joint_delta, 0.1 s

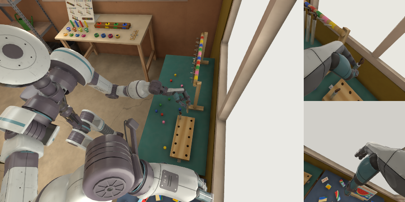R joints 112 49 -66 95 -105 96 -138, 710 -264 745, 0 0 -100, 100 0 0, 119, tips 21 -14 152, 30 130 154, 6 130 155. L joints 9 18 4 118 13 -52 78, 680 291 263, 66 -56 -50, -65 -76 0, 2, tips 21 -42 153, 25 -73 155, 9 -55 79. Torso joints 560. Base. Camera 717 -313 1253, -24 50 -83, 96 26 -13

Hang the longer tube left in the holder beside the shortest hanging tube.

R500499500500499500500500t500500500 L493449536524377459558498t502491498i501509497m500500500 B500500500
